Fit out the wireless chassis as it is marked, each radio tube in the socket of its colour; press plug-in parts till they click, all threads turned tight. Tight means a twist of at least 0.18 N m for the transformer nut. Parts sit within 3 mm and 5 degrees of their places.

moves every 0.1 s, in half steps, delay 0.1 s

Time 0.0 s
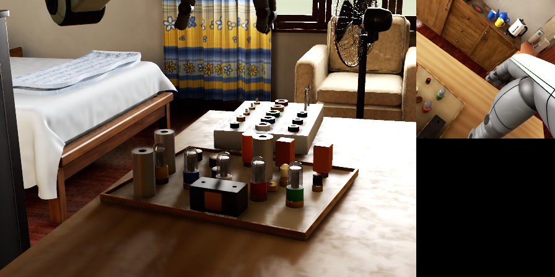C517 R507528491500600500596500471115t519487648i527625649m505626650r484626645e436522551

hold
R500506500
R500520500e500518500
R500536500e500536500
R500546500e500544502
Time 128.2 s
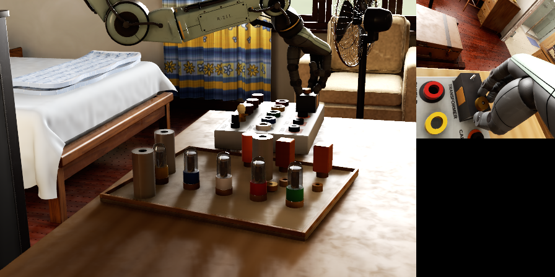C517 R561585635501600499581500559029t519532649i531580650m508579649r487548579e453539611

R500500500500430502500
R500500500502430502500t501501500i500498499r500500501
R500500498502438500500t501505500i500494500m500497501
R500500500500446500500m500496501
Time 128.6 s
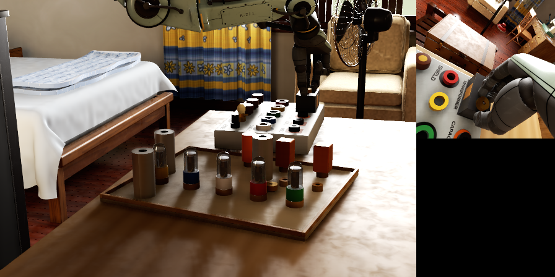C517 R561585634501600500539500592027t519533649i531579650m508579649r487548579e466529607

R500498500500452502500t500505500i500501500m500495500
R500500498500470502500t500502499i500497499m500499499
R500502498t500507498i499494498m500497498r500501497
R498502498500514500500t501514495i498490497m499494496r500500496
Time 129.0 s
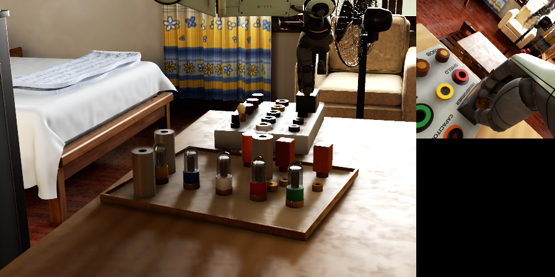C517 R562585635501600500512500599020t520538648i531577650m508576650r487548580e478516606

R498500498500536500500t502516495i498489497m499492497
R500500498500548500500t503516495r500500497
R500500498498556500500i499489497m500492497r500500497
R500500498498564500500r500500497
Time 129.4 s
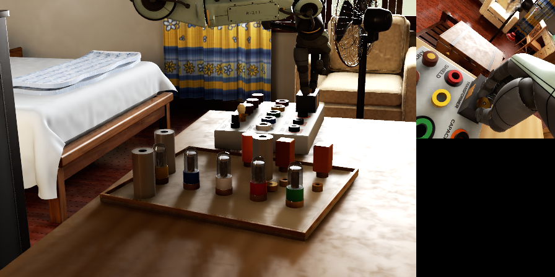C517 R561585635500600500538500592016t519540647i531576650m508575649r487549575e470525606

R500500500500568498500t502515495r500501497
R500500500500570498500r500501497
R500500498500568498500
R502500500498566498500r500501497
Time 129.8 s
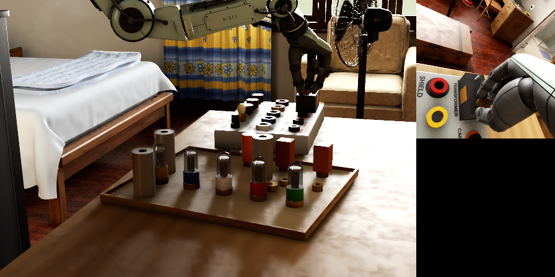C517 R561585635500600500579500561015t520541647i532575650m508574649r487549571e456537609

R502500500498564500500
R502500498498562500500
R502500498498562500500m500494498r500502498
R502500498500562500500
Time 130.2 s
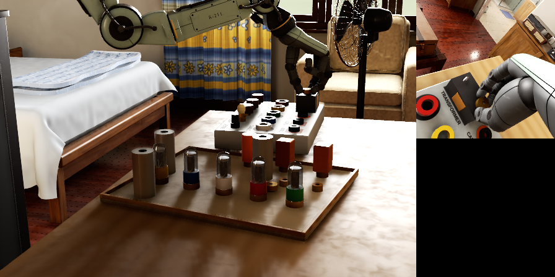C517 R561585635500600500599500517015t521540648i532575650m508573648r487550568e449542614

R502500498500564500500
R502500498498564500500
R502500498498566500500
R502500498498568500500
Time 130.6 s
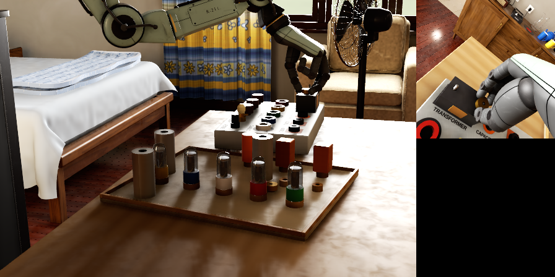C517 R561585635500600500595500468015t521539648i532574650m508573649r487552567e448542620

R502500498498568502500
R501500496498568502500
R501500496498568502500
R501500496498568502500t500518494m500497498
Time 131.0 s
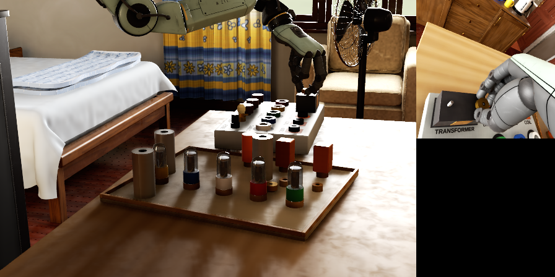C517 R561585636500600500567500425015t521539648i532574650m508572648r487552567e455536627

R501498496498566502500
R501500496498558502500
R501500494500550502500
R499498494500538502500
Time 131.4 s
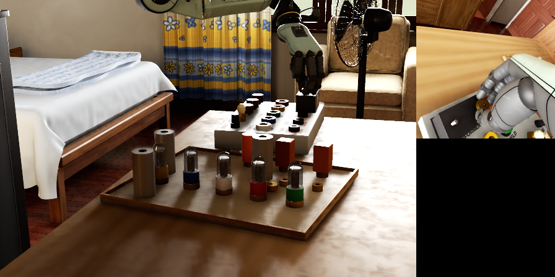C517 R562585636501600500526500403016t518539648i531573649m508573648r487552567e467523634

R499498494498520502500
hold
Rt504518495i498493498m500496499
hold
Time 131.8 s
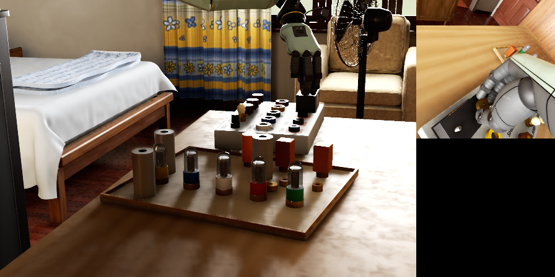C517 R562585636501600499513499401016t518538648i531573649m508573648r487552567e473516637

Rt503511497i499496498m500497499
R499498494t500502499i500499499m500500499
R499498494500492502500t499500500i501500500m500501500
R499500494500474502500t499500500i500501501
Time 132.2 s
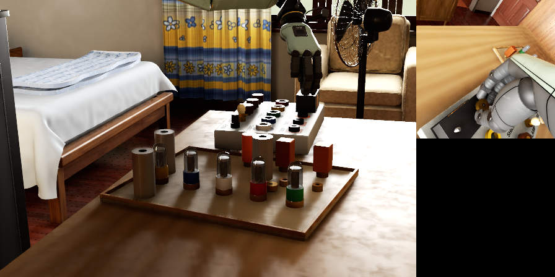C517 R562585635500600499514499401018t518536648i531573649m508573648r487552567e473516636

R497502496500458502500i500502500m500502500
R495502497500448502500t500502499i500502500m500502500
R495502497500440502500t500499499i500504500m500505500
R498502498500434502500m500503500
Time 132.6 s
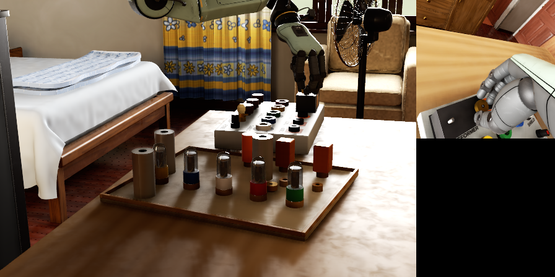C517 R562585635500600499545499411023t518534648i532575649m508575648r487552567e464527633

R498502498500432502500
R498502498502430500500t499500499
R498502498502428500500i500501500r500499501
R496502501500430500500t501499501i500502500m500502501r500498506
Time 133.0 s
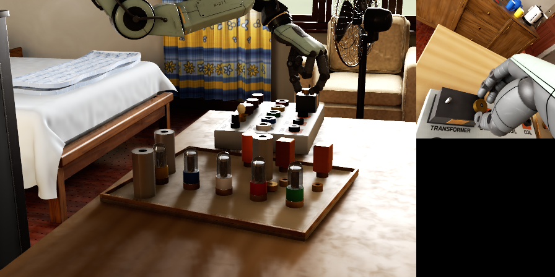C517 R561585634500600499583500445026t518533647i531578650m508578648r487552567e453538625

R498502500500432500500i499503500
R500502500502434500500m500502501r500499506
R500500500502436502500r500499506
R498500500502436502500t501499500m500501500r500499506
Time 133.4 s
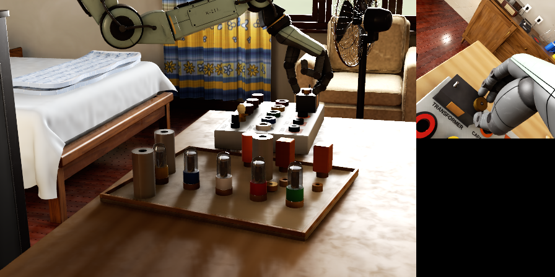C517 R561585635500600499600500492030t519532648i531581650m508580649r487550574e447542618

R500500500502436500500r500499504
R500502500502436500500m500501500
R500500500502434502500
R500500500500434502500
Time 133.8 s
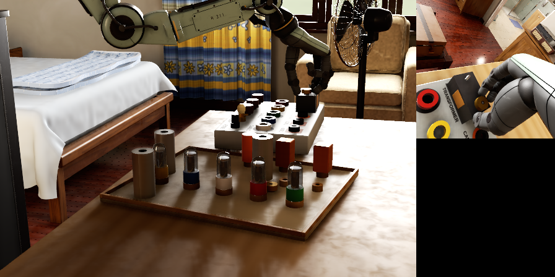C517 R561585634500600499592500540031t519531648i530581650m508581649r487549579e450542613

R500500500500434500500
R500500500502432500500
R500500500502432502500
R500500500502432502500
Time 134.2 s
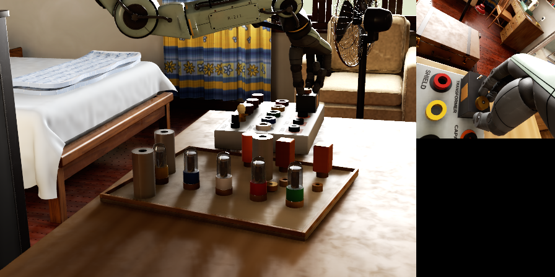C517 R561585634501600499561500579031t519531648i530581650m508581649r487549579e459535608

R500500500502438502500
R498500500500446502500
R498500500500452500500
R498500500500462500500t500502500i500498500m500498500
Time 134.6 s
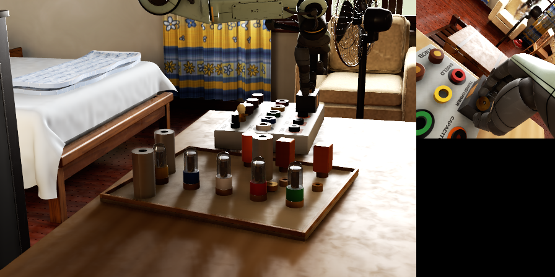C517 R561585634501600500519500598031t519531648i530581650m508581649r487549579e473522606

Rt500505500i500496500m500496500
R500500500500496502500
Rt500504500i500496500m500496500
Rt500503500i500496500m500501500
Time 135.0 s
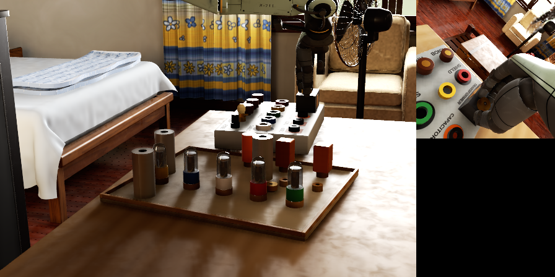C517 R561585635500600500507500600024t520535648i530578650m508578650r487549579e479514606

R500500498t500503500i500496500
Rt500504500i500501500
hold
Rt500501500
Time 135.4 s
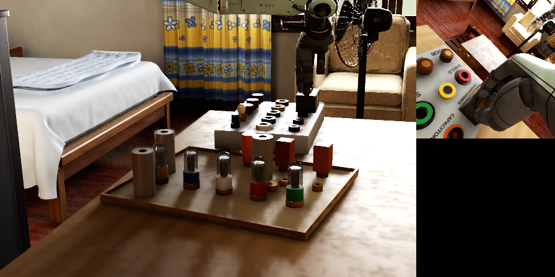C517 R561585635500600500507500600020t520539649i531577650m508579650r487549579e479514606

Rt500504499i500495499m500497499
Rt501512496i499490498m500493498r500500497
Rt502519494i498488497m499490497
R500500500500506498500r500500496
R502500500498524498500t501518494r500500497
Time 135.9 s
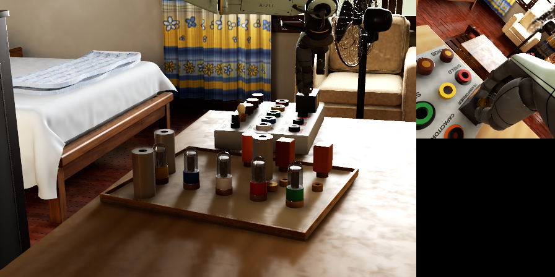C517 R561585635500600500508500600016t520541648i531575650m508577649r487549576e479514606

R502500500498538500500m500492497r500500497
R502500500500546500500i499490497r500500497
R502500500500552500500r500501497
R502500500500552498500
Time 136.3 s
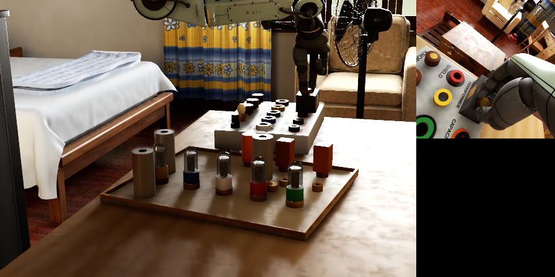C517 R561585635500600500536500593015t520542648i531574650m508578649r487549572e470525606

R502500500500552498500r500501497
R504500497500552498500
R504500497500552498500
R504500497500554500500r500501498
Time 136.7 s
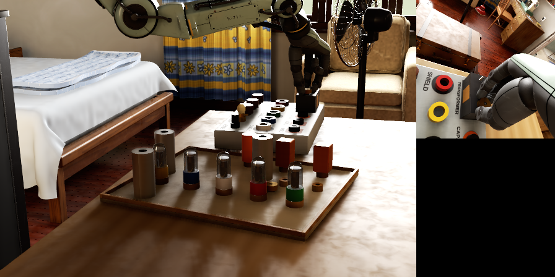C517 R561585635500600500569500572015t520542648i532574650m508578649r487550569e459535608

R504500497500554500500
R504500497498552498500
R504500497498552498500
R505500495498554500500
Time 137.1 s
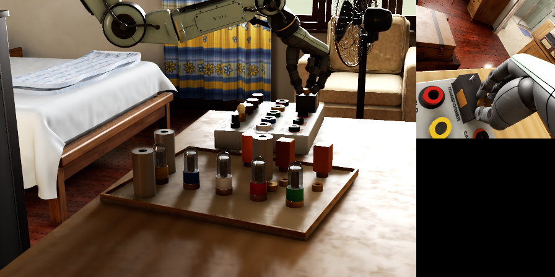C517 R561585635500600500592500540015t520541648i532574650m508577649r487551567e451541612

R505500495498554500500
R505500495498552498500
R503500495500552498500
R503500493500554498500
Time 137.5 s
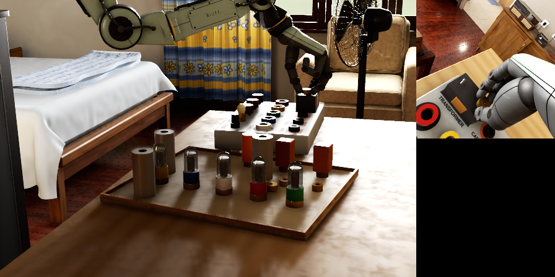C517 R561585636500600500600500501015t520541648i532574650m508577649r487551567e447543616

R503500493498554500500
R503500493498552500500
R505500495498552500500
R503500495498554500500
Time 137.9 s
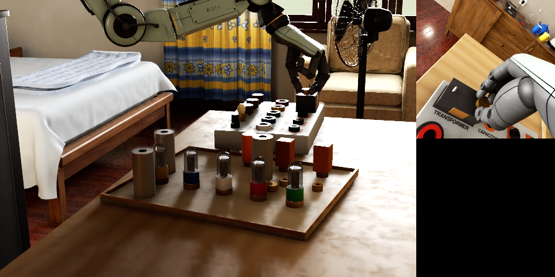C517 R561585636500600501592500462015t520541648i532574650m508575649r487551567e448542621

R503500493498554500500
R503500493498552500500
R503500493498552500500t503519494m500496499r500501500
R502500491498554500500
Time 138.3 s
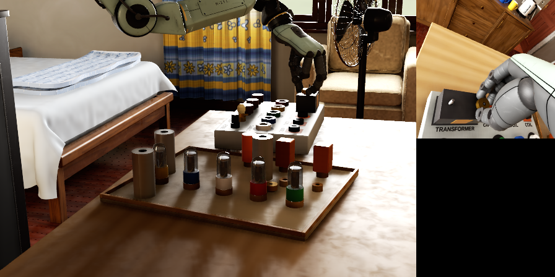C517 R561585636500600501571500429015t518540648i532573649m508575648r487551567e454537627

R502500491498554500500
R500500492498554500500t506519493
R500500492498552502500
R500500492498548502500
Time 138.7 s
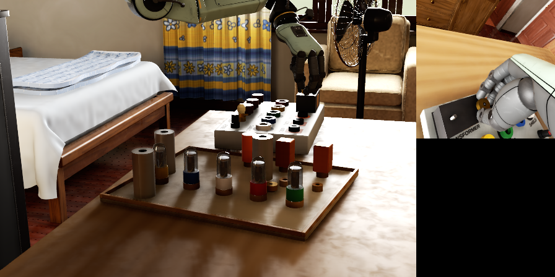C517 R562585636500600500537500407014t516540648i532572649m508575649r487552567e464527633

R500500492498544502500t509521493m500496498
R498500490498536500500t510520494
R498500490500520500500
hold
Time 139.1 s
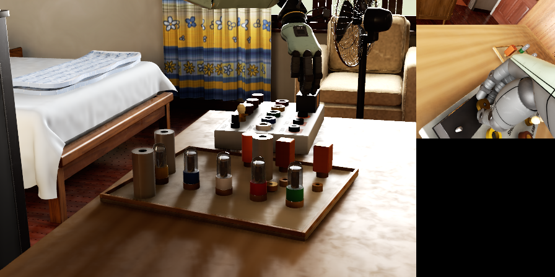C517 R562585636500600500510500401014t515540648i531571649m508575649r487552567e474514637

hold
hold
R498498492t505513497i498496499m500498500
R498498492498500500500t501502500i500499500m500499500
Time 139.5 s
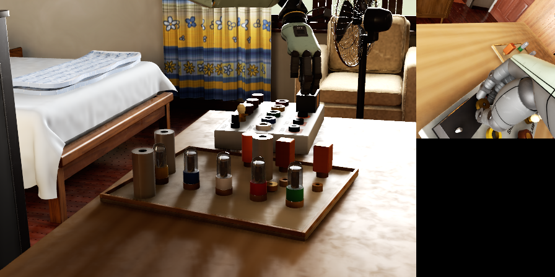C517 R562585636500600501509501400015t518539648i531572649m508574648r487552567e475513637

R498498492498484500500t499500500i500501500m500501500
R497500495500466502500t500500499
R497502495500458500500m500502500
R497502496500450500500t500501499i500501500m500502500
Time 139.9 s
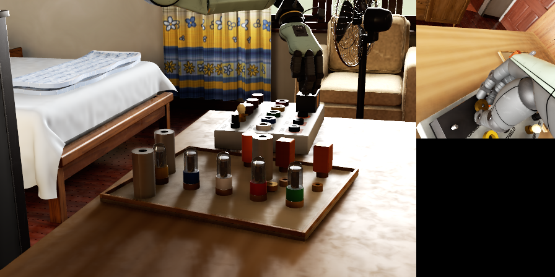C517 R562585635499600500526501403020t518535649i531573649m508575648r487552567e470520635

R497500496498440500500t499499499i500504500m500505500
R499500496500436500500t500497499i500506500m500506500r500498505
R500500498500434500500t501497500i500506500m500504501r500497508
R498500500500434498500r500497508
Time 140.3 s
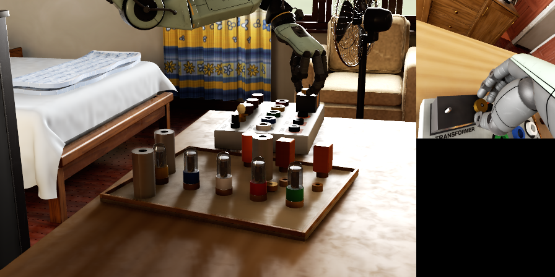C517 R561585635499600500565500424028t518532648i531578649m508580648r487550570e459533629

R498502498502436498500r500499506
R500502500502436500500i499501501r500500504
R500500500500434500500r500500503
R500500498500436500500
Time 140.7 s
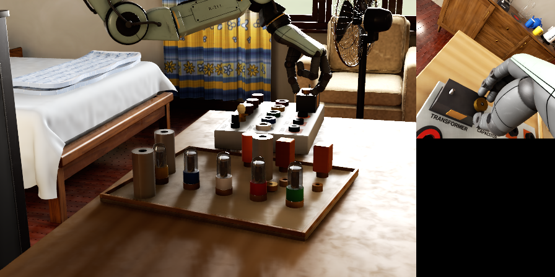C517 R561585635499600499594500465032t519530648i531581650m508581649r487549578e450541622

R500500498502438500500
R500502500502438500500
R500502500502438500500
R498502500502440500500
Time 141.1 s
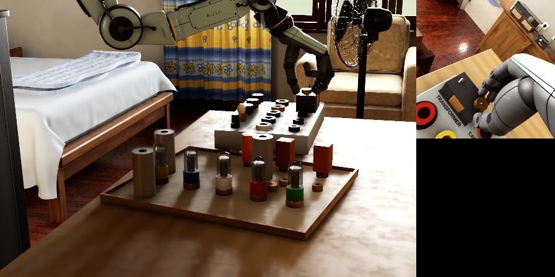C517 R561585635500600499599500513032t519530648i530581650m508581649r487548579e448543616

R498502500502440502500i500498499m500501500
R500502500500454502500t500503500i500495499m500497500
R500500500500480500500t500504500i500495500m500496500
Rt500504500
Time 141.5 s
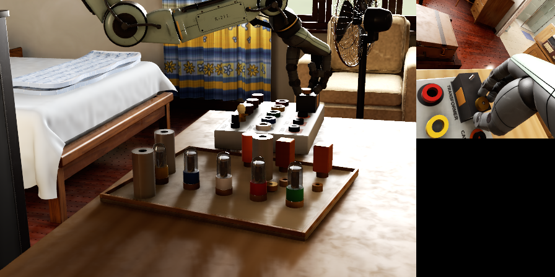C517 R561585635501600499587500549028t519532648i530578650m508580649r487548579e452540612

R498500500t500504500i500501500m500496500
Rt500503500m500496500
Rt500503500m500499500
Rt500504500m500501500
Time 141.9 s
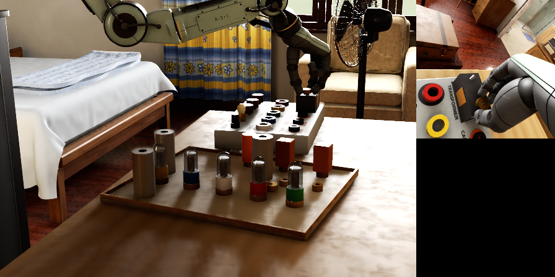C517 R561585635501600499587500549022t519537648i530578650m508576650r487548579e452540611

hold
Rt501500500m500499500
Rt501510497i499494499m500494498r500500498
Rt502521493i499489497m500489496r500500496
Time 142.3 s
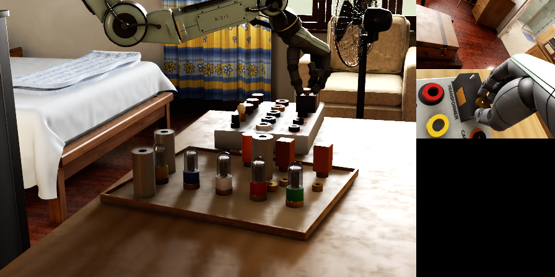C517 R561585635501600499587500549020t520538649i530578650m508577650r487548579e452540611

Rt503527490i498486496m500487495
R500500500500512500500r500500496
R500500500500530500500t503526490i498486495m499488495r500500497
R500500502500542500500t503522492i498488496m499490496r500500497
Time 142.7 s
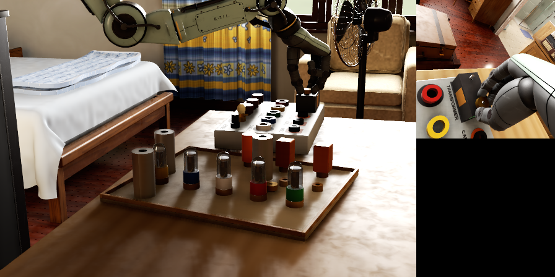C517 R561585635500600499590500543015t519541648i531576649m508574649r487548574e451541612

R502500500500546500500t503517494i498491497m500493497r500501497
R502500500500546500500t504519493i498491497m500493497r500501497
R502500500500544500500t504518494r500501497
R502500500498532498500t505521493i498490497m500492497r500501497
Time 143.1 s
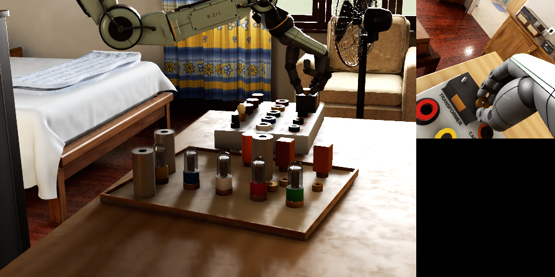C517 R561585635500600500600500510015t517541648i531575649m507573649r487549570e448543615

R502500498498516498500t506523492i498489497m500490497
Rt508526490i498488496m500489495r500502499
R504500497500500500500r500502499
hold
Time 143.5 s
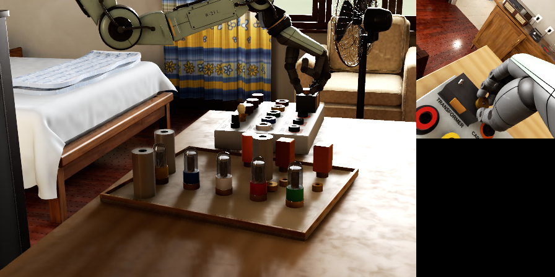C517 R561585635500600499600500499014t517541648i531575649m508573649r487551568e447543617

Ri497488496
R504500499500512500500
R504500501500528500500
R506500501500540500500
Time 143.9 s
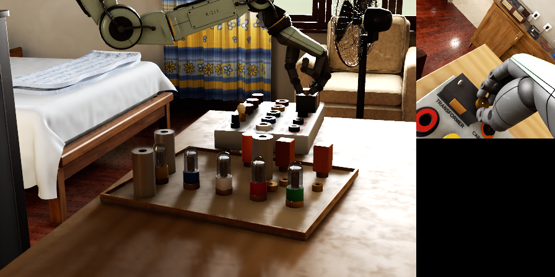C517 R561585635500600500600500492014t517541648i531574649m508573649r487552567e447543617

R506500501500544500500t510527490m500490496
R504500499498542500500
R504500499498542500500
R506500499498532500500
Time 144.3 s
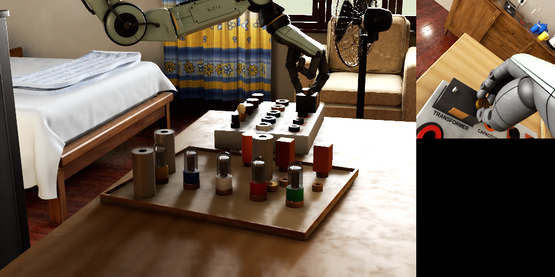C517 R561585636500600500592500462014t516540648i531574649m508573649r487552567e449541621

hold
R504500497500504498500t512528489m499489495
hold
Rt512526490
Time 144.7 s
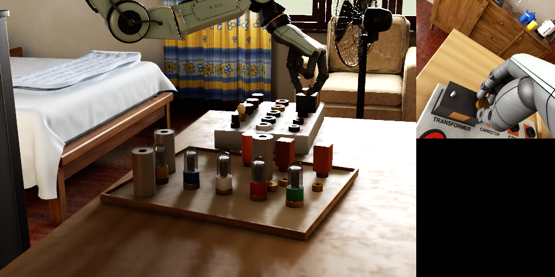C517 R561585636500600500588500453014t516540648i531573649m508573649r487552567e450540623

Rt506513496i499495498m500495498
R505498495t499500500i500501500m501500500
Rt500499500m500501500
R504498497i500501500
R502498498500500502500t501502499i500501500m500502500
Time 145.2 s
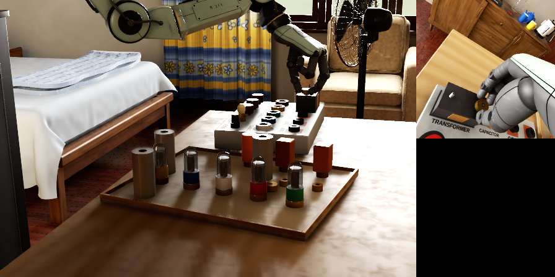C517 R562585635500600500588499452019t515536648i531574649m508574649r487552567e451540623

Rt500501499i500502500m500502500
R498490492t501497499i500505500m500505500r500499501
R497480484t502498500i500503501m500502501r500498505
R489478467500504500500t503496501i500505501m500504501r500498506
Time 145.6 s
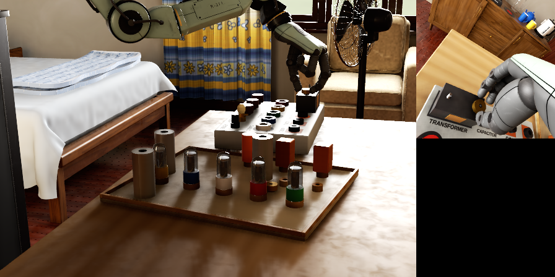C517 R562583634500600500588500452025t516534648i531578649m508578649r487551568e451540623

R481484445500508500500t502494501i500507501m500506501r500499506
R477490423500512500500t502495500i500505500m500506500r500499506
R472494410500514500500t501497500r500499505
R471494404500516500500r500499504
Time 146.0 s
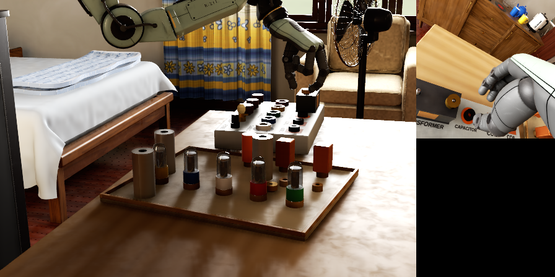C517 R557580620500600500584500446037t519528648i531584650m508584650r487549577e448542619

R468496400498518502500
R468496400498518502500
R468496402498518500500
R470496402498518500500
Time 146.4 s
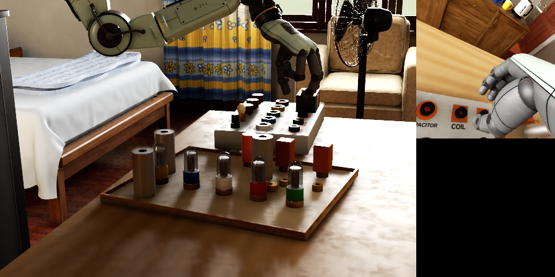C517 R550579598500600500576500435038t519528649i531584650m508584650r487548579e442546611

R470496402500516500500
R470498400500516500500
R468498400498518502500
R468498402498518500500
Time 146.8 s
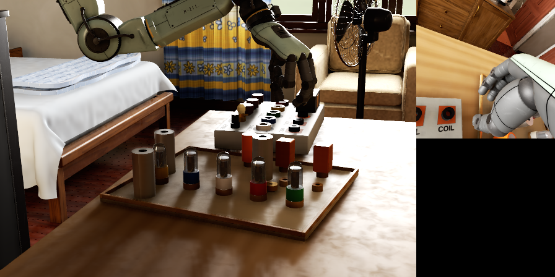C517 R543578576500600500567500426038t519528649i531584650m508584650r487549579e438548605

R470498402498518500500
R470498402498518500500
R470498402500516500500
R468498400500516500500
